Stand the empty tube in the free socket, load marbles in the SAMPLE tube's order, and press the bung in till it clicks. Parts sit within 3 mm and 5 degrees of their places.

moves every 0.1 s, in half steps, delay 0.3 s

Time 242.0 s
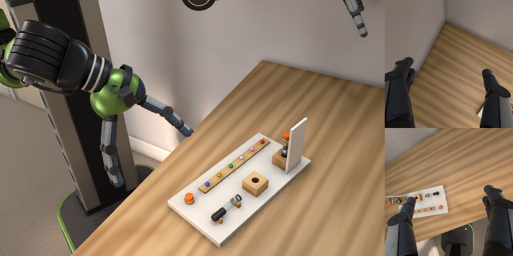C539 R476609367539587470421515441126t500425646i512574647m488574647e388593435 L603609488549587490480500402126t500575645i512426647m488426647e499590516

R496498501 L496498501
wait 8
R498500501500498500500t500501500i500499500m500499500 L495498498t500499500i500501500m500501500
R504504505497492503500t500509500i500491500m500491500 L476502485496500501500t500491500i500509500m500509500
R510510509494484506500t500512500i500488500m500488500 L451510469492498503500t500488500i500512500m500512500
R518516515489472510500t500511500i500489500m500489500 L421518452487498505500t500489500i500511500m500511500
R523520517486464514500t500510499i500490499m500490499 L401524437483498506500t500489500i500511500m500511500
R526524520485458516500t500511500i500489500m500489500 L390526431481498507500t500489500i500511500m500511500
R529524522485456516500t500511500i500489500m500489500 L387526428479498505500t500489500i500511500m500511500
R529526522485456516500t500512500i500488500m500488500 L387526428479498505500t500489500i500511500m500511500
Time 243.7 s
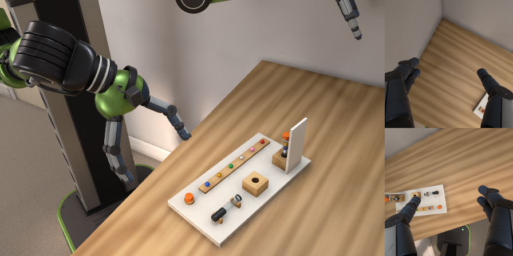C539 R478611369538588471427509432106t500438646i512561647m488561647e390592434 L595611483548587486481495402107t500562646i512439647m488439647e489594515

R529524522483456517500t500511500i500489500m500489500 L387528428479498507500t500489497i500511496m500511496
R529524522483456517500t500511500i500489500m500489500 L387528428481498507500t500489493i500511492m500511492
R530524523483458517500t500512500i500488500m500488500 L387528428481498507500t500488486i500513485m500513485
R529524522485458516500t500512500i500488500m500488500 L385528428479498507500t500488486i500512487m500512487
R528526524485456516500t500512500i500488500m500488500 L385528428479498507500t500489491i500511492m500511492
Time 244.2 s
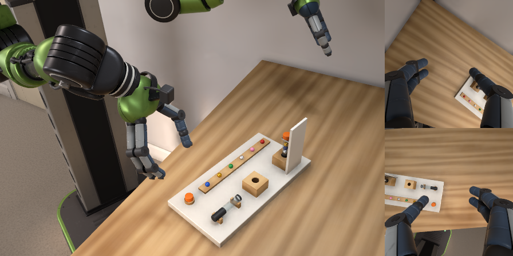C539 R484616372537589472449494414075t500453646i512545647m488545647e395590432 L575616469544586476483482403075t500547645i512455646m488455646e472597516

R529524522483456519500t500512500i500488500m500488500 L385528428479498507500t500489496i500510497m500510497
R530526523483456519500t500503500i500499500m500499500 L390528429479498507500t500490499i500511500m500511500
R529524522483456517500t500510497i500493498m500493498 L399526436481498507500t500497498i500502499m500502499
R530526523485458516500t500504500i500496500m500496500 L413522446483498506500t500491496i500506498m500506498
R530524523485456516500t500505500i500495500m500495500 L438514463t500498499i500501499m500501499
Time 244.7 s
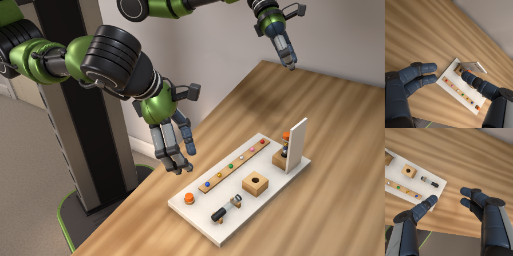C539 R490621377535590472480478405040t500471646i512528647m488528647e402587430 L551623453541584465486468406038t500529630i512473631m488473631e453598522

R530524523483458517500t500501501i500496501m500496501 L460508476492500501500t500492497i500507498m500507498
R529524522483456517500t500510497i500492498m500492498 L479504488t500500502i500502501m500502501
R529526522483456517500t500501500i500498500m500498500 Lt500497500i500503500m500503500
R529524522483456517500 L496500499498500501500t500492497i500506498m500506498
R530524523483458519500t500495502 Lt500499500i500501500m500501500
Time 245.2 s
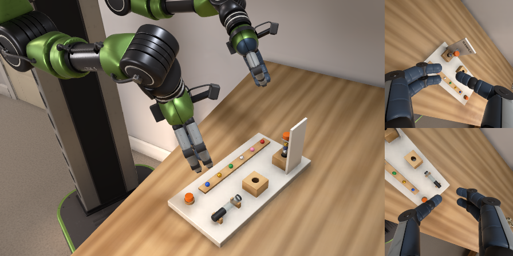C539 R497627382532590472516465408025t500479645i512521647m488521647e412582430 L535627441538582457488458410019t500518627i512482629m488482629e444596530

R527524522483458517500 Lt500503502i500498501m500498501
R527522522485460516500t500499500i500501500m500501500 Li500496502m500496502
R521520518488466513500 Lt500503502
R518514515491474510500
R510510509494482506500
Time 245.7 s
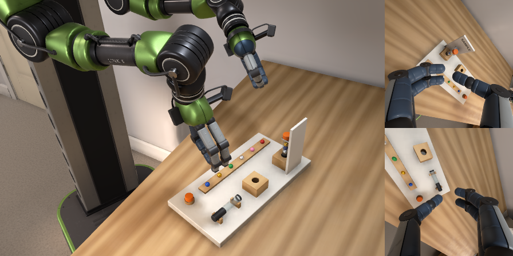C539 R504633386530590470548458423024t500479646i512520647m488520647e420577431 L534627441538581456488457410016t500517628i512484630m488484630e444596530

R505504507495490504500
R501500502
R499500503498498501500
hold
hold
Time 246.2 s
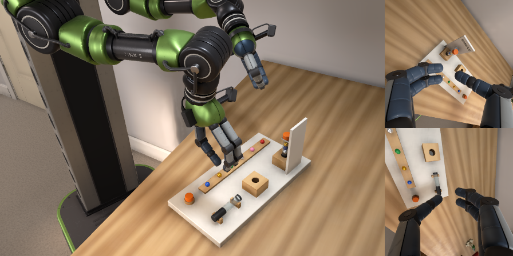C539 R507636389530591470562458434024t500479645i512520647m488520647e424575432 L534627441538581456488457410020t500519629i512482630m488482630e444596530

hold
hold
hold
R494496502 L494496502
hold
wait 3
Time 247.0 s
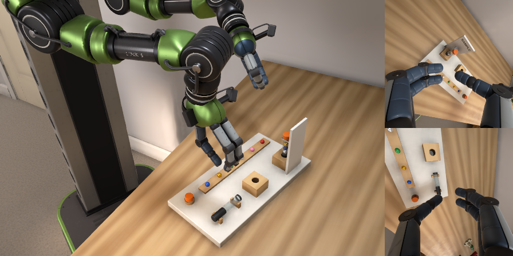C539 R507636389529590469563457435024t500479645i512520647m488520647e424574432 L534627441538581456488457410020t500519629i512482630m488482630e444596530

hold
R497506499e501506497 L497506499e502510499
R496520501e501520497 L498522501e502524499
R496540501e501536497 L498540501e502540499
R496556501e501546497 L498556501e502548499
R498560501e503550497 L498558501e502552499
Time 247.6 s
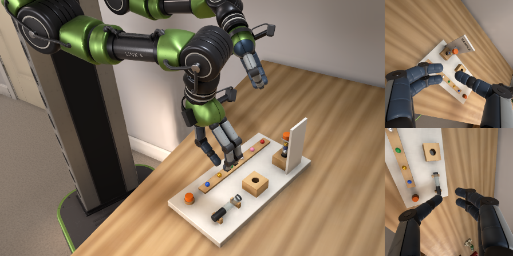C539 R507636389529590469563457435024t500479645i512520647m488520647e424575432 L534628441538581456488457410020t500519629i512482630m488482630e443596530

R498558501e501550497 L498558501e502554499
R498552501e501552497 L496552501e502554499
R496552501e501552497 L496554501e502554499
R496550501e501552497 L496550501e502554499
R496550501e501552497 L498550501e502554499
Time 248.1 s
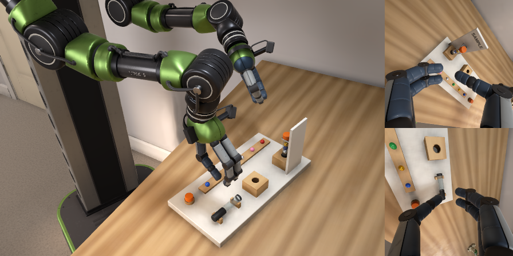C539 R507648389529591469563457435024t500479645i512520647m488520647e424584432 L534639441538581456488457410020t500519629i512482630m488482630e443605530

R498544501e501552497 L498544501e502554499
R498534501e501548497 L498534501e504550499
hold
hold
hold
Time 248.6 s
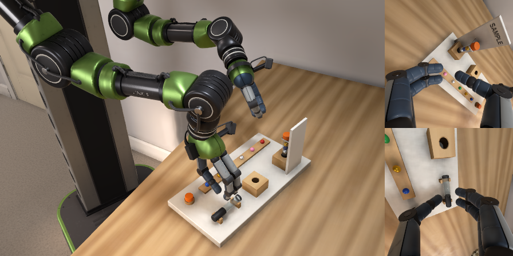C539 R507659389529591469563457435024t500479645i512520647m488520647e424595432 L534650441538581456488457410020t500519629i512482630m488482630e443616530

hold
hold
R502512495
R506524492502498499500
R507530491
R506528494
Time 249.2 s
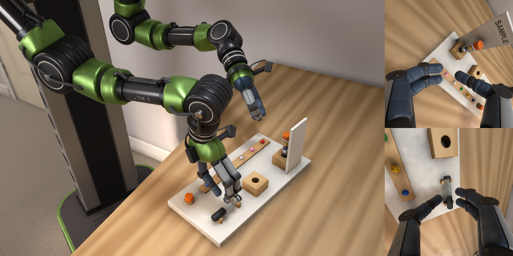C539 R507660389529590469563457435024t500479645i512520647m488520647e424599432 L534651441538581456488457410020t500519629i512482630m488482630e443620530

R506522494
R504518494
R501512496
hold
hold
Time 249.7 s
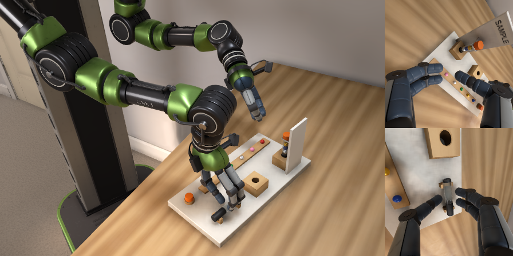C539 R509666387530591470563458435024t500479645i512520647m488520647e427596430 L534651441538581456488457410020t500519629i512482630m488482630e443620530

hold
Rt500503500i500496500m500496500
Rt500504500i500495500m500495500
Ri500495500m500495500
Rt500504500i500495500m500495500
Rt500504500i500495500m500495500
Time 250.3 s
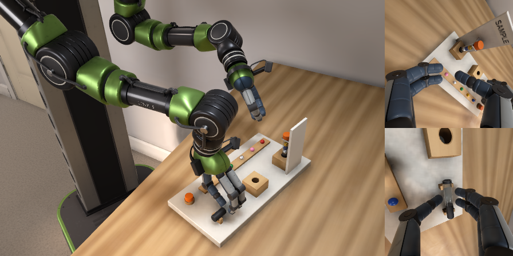C539 R509667387530591470563458435021t500481645i512519647m488519647e427595430 L534651441538581456488457410020t500519629i512482630m488482630e443620530

Rt500504500i500495500m500495500
Rt500502499i500498499m500498499
Rt500508497i500493497m500493497
Rt500514494i500489495m500489495
Rt500515493i500488495m500488495
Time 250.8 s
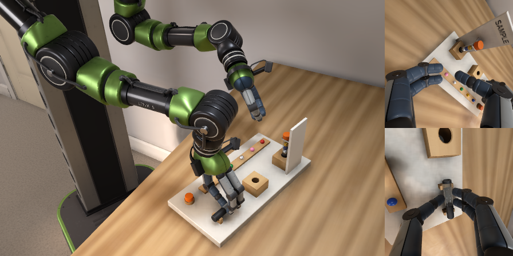C539 R509667387530591470563458435013t500484646i512514647m488514647e427595430 L534651441538581456488457410020t500519629i512482630m488482630e443620530

Rt500515493i500488495m500488495
Rm500487495
Rt500514494i500487495
hold
hold
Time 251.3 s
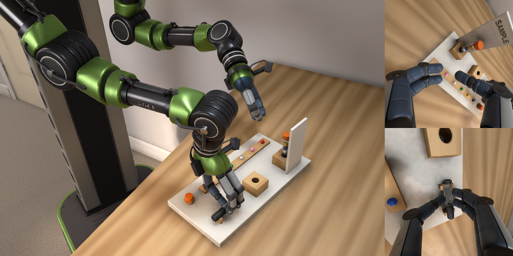C539 R509667387530591470563458435010t500486644i512513646m488513646e427595430 L534651441538581456488457410020t500519629i512482630m488482630e443620530

R499478503501500497500
R499460503502502495500
R502450506507506483500
R505454509510512473500
R507462513515514465500
R510464516516516460500
R510470516517516458500
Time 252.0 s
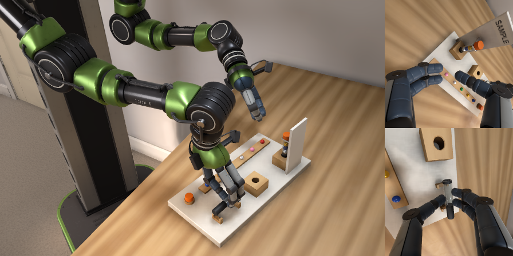C539 R510661387536589472558455432010t500486644i512513646m488513646e423599431 L534651441538581456488457410020t500519629i512482630m488482630e443620530

R508474516518518455500
R510480516518518455500
R510484518518518455500
R510486516518518455500
R510488518518516455500
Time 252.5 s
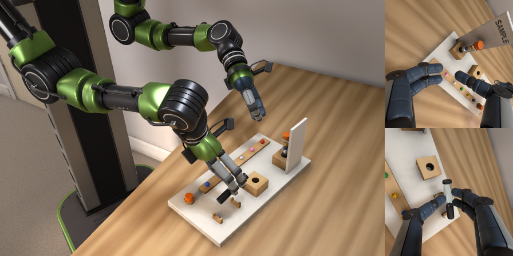C539 R513655390555580477538451421010t500486644i512513646m488513646e415605432 L534651441538581456488457410020t500519629i512482630m488482630e443620530

R509492518518516455500
R510494518516516456500
R510494516516518456500
R510494518518518455500
R510494518518518455500
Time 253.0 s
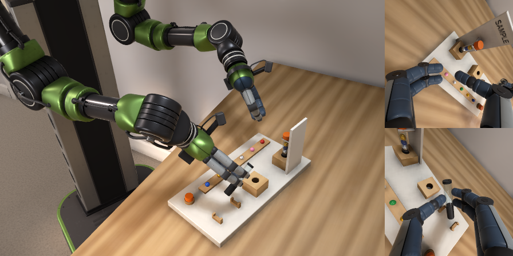C539 R516652394575562478512455412010t500486644i512513646m488513646e404612436 L534651441538581456488457410020t500519629i512482630m488482630e443620530

R511494519518516455500
R511494519516516456500
R513494519516516456500
R511496519516518456500
R512494517518518455500
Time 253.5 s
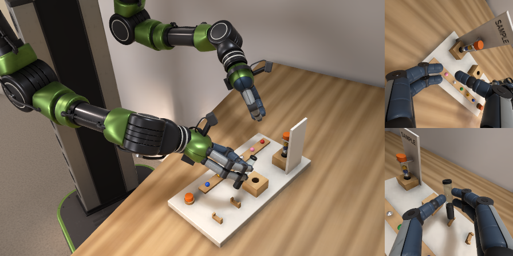C539 R519650397588540474488467407010t500486644i512513646m488513646e396617441 L534651441538581456488457410020t500519629i512482630m488482630e443620530

R510496518518518455500
R512496517517518458500
R510496516514516461500
R508496512512514468500
R505496509509508478500
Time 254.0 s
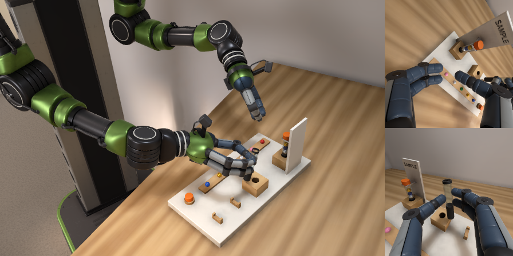C539 R522649401593515466468486406010t500486644i512513646m488513646e392618445 L534651441538581456488457410020t500519629i512482630m488482630e444620530

R502496506505506485500
hold
hold
hold
Rt500513495
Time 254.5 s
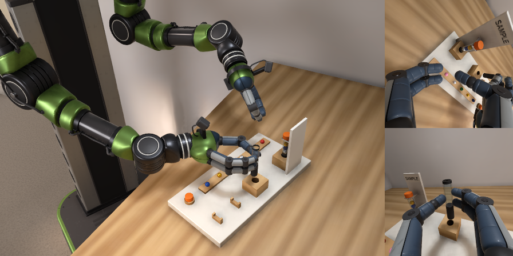C539 R524648403591500459459500409010t500486644i512513646m488513646e394618446 L534651441538581456488457410020t500519629i512482630m488482630e444620530

hold
hold
R501510502
R503522503
R503528503
R503528501
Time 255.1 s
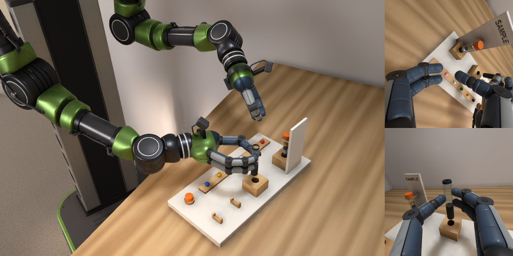C539 R524648403591500459459500409010t500486645i512513646m488513646e394618446 L534651441538581456488457410020t500519629i512482630m488482630e444620530

R500526500
R498526501
R496530501
R498532501
R498530501
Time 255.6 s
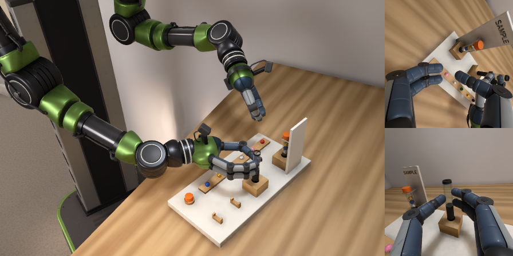C539 R525654403591500459459500409010t500486645i512513646m488513646e397617444 L534651441538581456488457410020t500519629i512482630m488482630e444620530

R498524501
R498514501
hold
R498500501
hold
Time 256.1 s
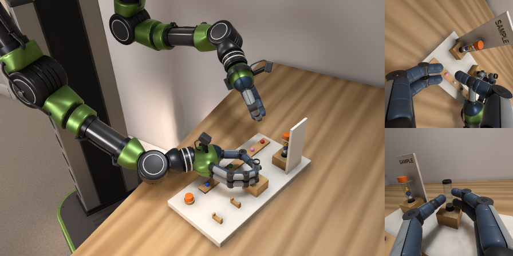C539 R525660403591500459459500409010t500486645i512513646m488513646e401615443 L534651441538581456488457410020t500519629i512482630m488482630e444620530

hold
Rt500507498i500493498m500493498
R496500501t500501500i500499500m500499500
R495500504t500499500i500501500m500501500
Rt500497500i500503500m500503500
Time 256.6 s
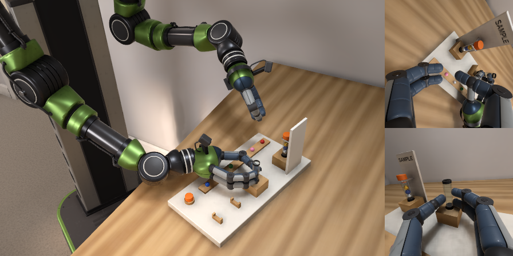C539 R525661403591500459459500409010t500486645i512513646m488513646e401615442 L534651441538581456488457410020t500519629i512482630m488482630e444620530

R495498504t500497499i500504499m500504499
R492496503t500493500i500508500m500508500
R480492509
R465492515502500499500m500504500
R449488518505502502500i500502500
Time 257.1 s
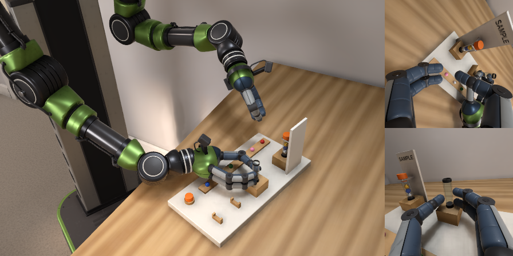C539 R524661403591500459459500409016t500483645i512516647m488516647e401615443 L534651441538581456488457410020t500519629i512482630m488482630e444620530

R440484515510506505500
R431478510520510508500
R427474503527514511500
R423472498535516515500
R422472496538518516500
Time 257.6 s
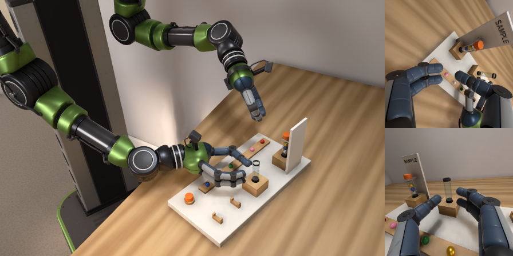C539 R516659406591504458458503409028t500477645i512523647m488522647e387620449 L534651441538581456488457410020t500519629i512482630m488482630e443620530

R423474493540518516500
R427476492540518516500
R431480491540518518500
R435484491540520518500 L497500499
R437488490540520518500 L489502493506500506500
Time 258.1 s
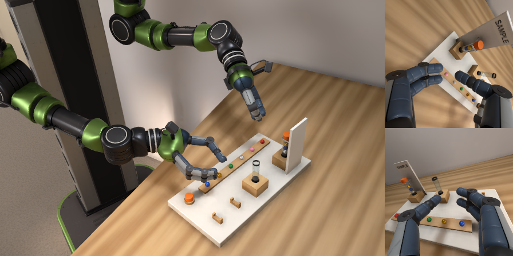C539 R500654405584526451446519418028t500477645i512523647m488522647e369623458 L534651441538581456488457410020t500519629i512482630m488482630e444620530

R439490490540520518500 L480506486515500514500
R444490490540520518500 L470508475524500521500
R445492490540520518500 L461512469531500527500
R447494489540520518500 L458514466532500531500
R445496490540518518500 L456516467535500532500
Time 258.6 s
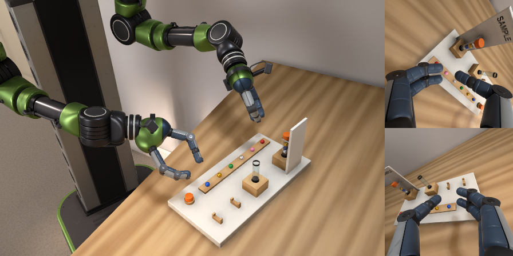C539 R487652403572550452433533434029t500477645i512523647m488522647e361622463 L532652440534585460490461409020t500519629i512482630m488482630e447621529

R445496488540518518500 L458518464535500532500
R447494489540518518500 L459522463535500532500
R452496490536518517500 L466534463532500529500
R459496491533516514500 L475546466526500525500
R468496492523512511500 L488550472517500517500
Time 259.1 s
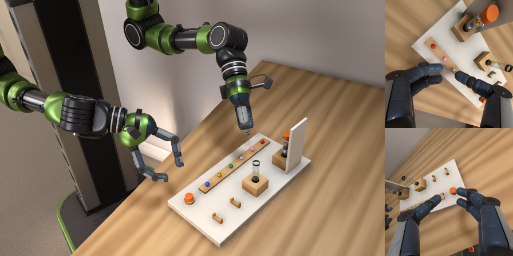C539 R477652400560569460422539452029t500477645i512523647m488522647e360622465 L524656433516596479496480402020t500519629i512482630m488482630e457622523

R477496495515508507500 L497546480
L500532489503500503500
hold
hold
hold
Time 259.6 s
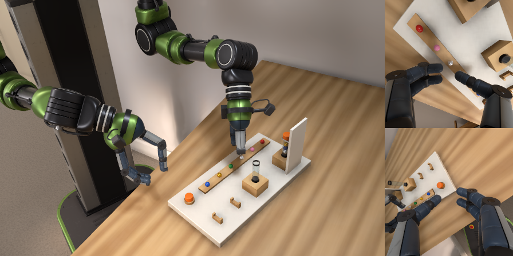C539 R468651398549582470414540469029t500477645i512523647m488522647e360622465 L519665427500600496498496400020t500519629i512482630m488482630e465622513

hold
hold
R501500502 L501498502
hold
R501500502
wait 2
L500506500
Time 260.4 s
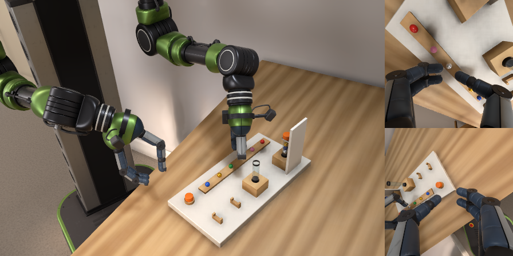C539 R468651398548583471413540470029t500477645i512523647m488522647e361622465 L520667426500600497498497400020t500519629i512482630m488482630e466622512

L500514500
L500518500
L498518501
L498516501
L499514503
L499510503
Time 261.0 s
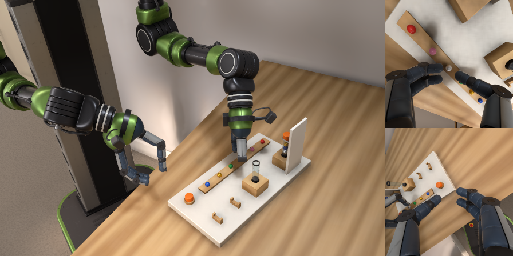C539 R468651398548583471413540470029t500477645i512523647m488522647e361622465 L520670426500600497498497400020t500519629i512482630m488482630e466622512

hold
hold
Lt500496500i500504500m500504500
Li500505500m500505500
Lt500496500
Lt500496500i500505500m500505500
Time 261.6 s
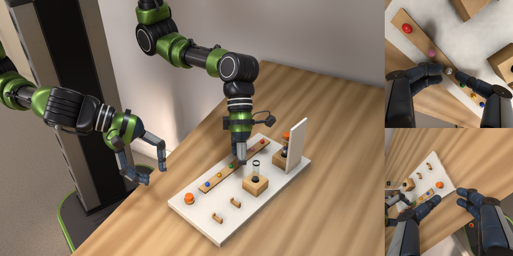C539 R468651398548583471413540470029t500477645i512523647m488522647e361622465 L520671426500600497498497400019t500518629i512483630m488483630e466622513

Lt500496501i500505500m500505500
Lt500496501i500505500m500505500
Lt500496501i500505500m500505500
Lt500501500i500499500m500505500
Lt500499500i500501499m500500499
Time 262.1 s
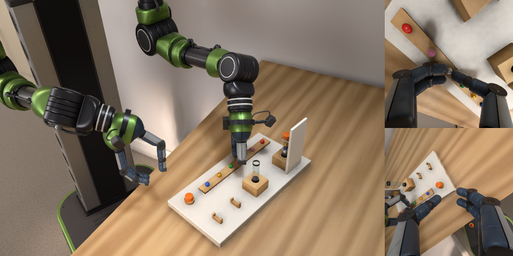C539 R468651398548583471413540470029t500477645i512523647m488522647e361622465 L520671426500600497498497400006t500512629i512489631m488489630e466622513

Lt500498498i500503498m500500499
Lt500497498m500500499
hold
Lt500497499
Li500504499
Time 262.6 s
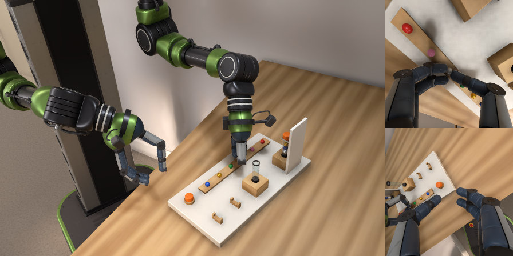C539 R468651398548583471413540470029t500477645i512523647m488522647e361622465 L520672426500600497498497400003t500511629i512490631m488493630e466622513

Lt500498500
hold
hold
L498490501
L498480501
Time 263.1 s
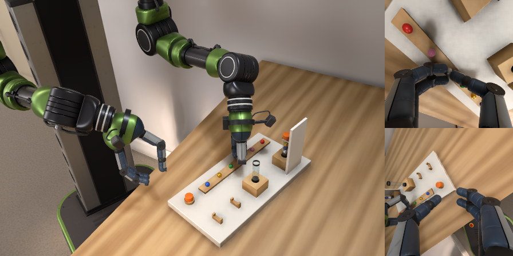C539 R468651398548583471413540470029t500477645i512523647m488522647e361622465 L520671426500600497498497400002t500510629i512490631m488493629e466622513

L499468496
L501458491
L503440480
L506424470
L509410459
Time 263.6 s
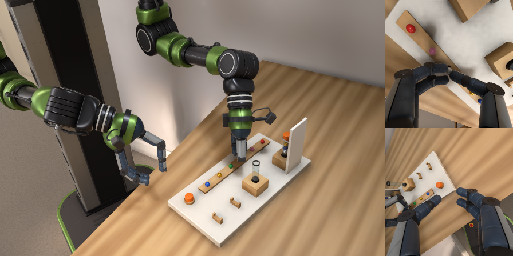C539 R468651398548583471413540470029t500477645i512523647m488522647e361622465 L520668426500600497498497400001t500510629i512490632m488493629e466622512

L510410452i500505497m500501500
L513424440
L514444431
L516468424
L516486424
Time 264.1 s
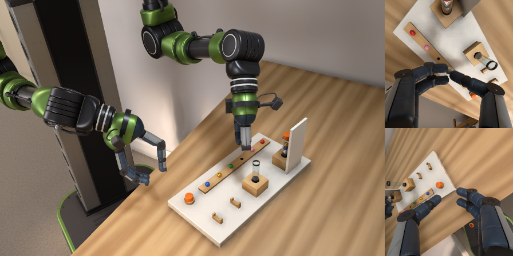C539 R468651398548583471413540470029t500477645i512523647m488522647e361622465 L522652418500600497498497400001t500510629i512490632m488494629e471621505

L513502440
L507512459498500501500
L503520480
L501520491
L500516500
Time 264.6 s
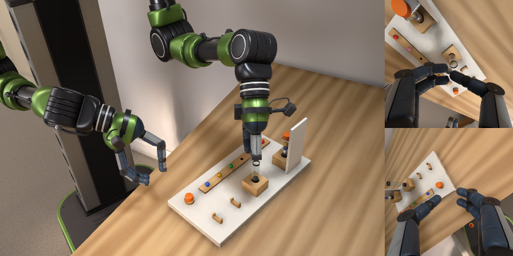C539 R468651398548583471413540470029t500477645i512523647m488522647e361622465 L525648403500600497498497400001t500510629i512490632m488494629e479617491

hold
hold
hold
L498498501
hold
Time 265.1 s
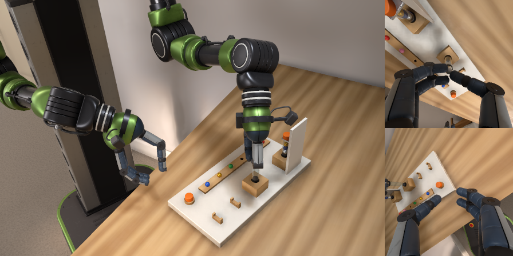C539 R468651399548583471413540470029t500477645i512523647m488522647e361622465 L525651402500600497498497400001t500510629i512490632m488494629e479617491

Lt500499500i500503498
L498496501t500499500i500501500
Lt500502500i500498500m500498500
L498494501t500503500i500497500m500497500
Lt500504500i500496500m500495500
L499494503t500507500i500493499m500490500
L494492502m500491501
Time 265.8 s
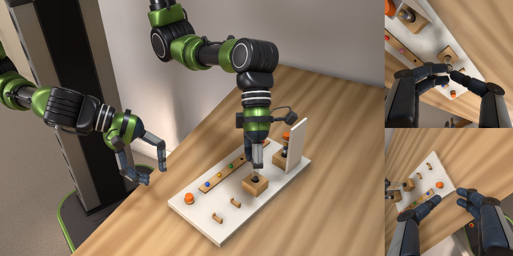C539 R468651398548583471413540470029t500477645i512523647m488522647e361622465 L525651402500600496498496400002t500511629i512489632m488494629e479617491

L489486504
L472486504t500502500i500499500
L449490505
L422500509
L404510511m500499500
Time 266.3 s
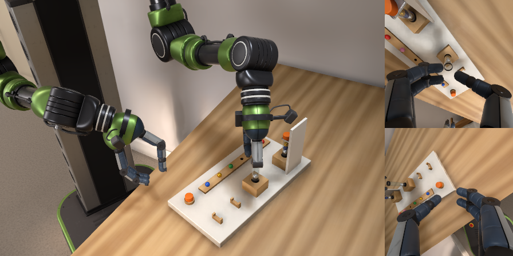C539 R468651398548583471413540470029t500477645i512523647m488522647e361622465 L524649402500600496498496400019t500518629i512482631m488483630e479617492

L396526512
L402546510
L416562509
L437570508500500500500
L460566506
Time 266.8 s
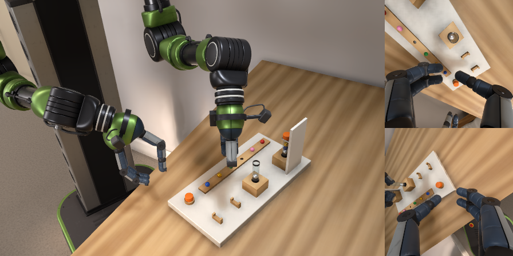C539 R468651398548583471413540470029t500477645i512523647m488522647e361622465 L508651403500600496498496400020t500519629i512482631m488482630e470620499

L478558504
L490542501
hold
hold
hold
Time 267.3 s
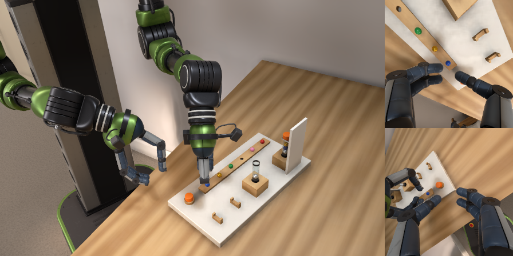C539 R468651398548583471413540470029t500477645i512523647m488522647e361622465 L497664404500600497498497400020t500519629i512482631m488482630e467621503

hold
L501508502
L501516502
L501522504
L499520503
L499518503
